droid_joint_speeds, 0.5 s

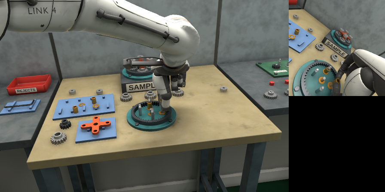R joints 42 19 94 27 49 -82, 613 -343 889, 5 -2 -100, 100 4 5, 2, tips 24 50 154, 26 81 157, 9 64 89, -14 60 80, -31 59 72. Torso joints 363. Base. Camera -70 -291 1289, 88 1 -47, -2 -100 -6

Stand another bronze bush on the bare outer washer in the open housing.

[0.00, 0.03, 0.03, 0.06, -0.05, -0.04, 1.00, 0.000, 0.000, 0.000, 0.000, 0.000, 0.000, 0.000, 0.000, 0.000, 0.000, 0.000, 0.000, 0.000, 0.000, 0.000, 0.000, 0.000, 0.000, 0.000]
